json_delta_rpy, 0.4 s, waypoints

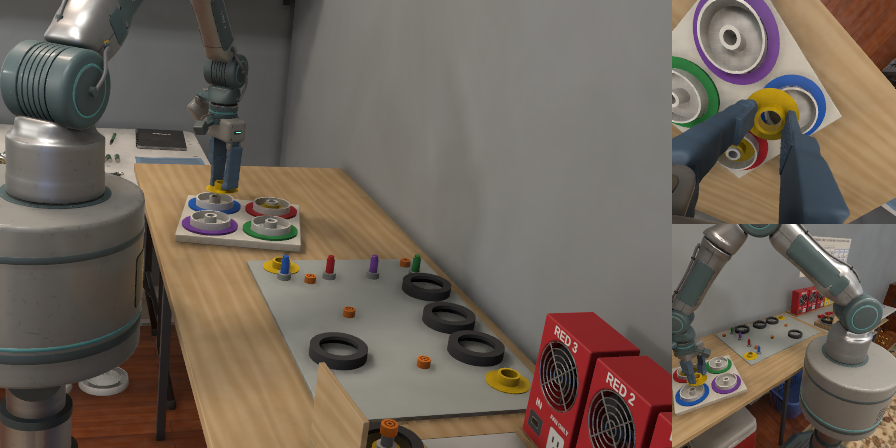R 375 473 86, 0 -1 -100, -39 92 -1, 34. Base. Camera 40 -1373 676, 30 89 -33, 95 -28 11

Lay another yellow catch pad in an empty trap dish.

{"arm": {"position": {"x": -6.9, "y": 28.4, "z": -18.4}, "rotation": {"roll": 1.0, "pitch": 0.0, "yaw": 0.0}, "grip": 0.27}}
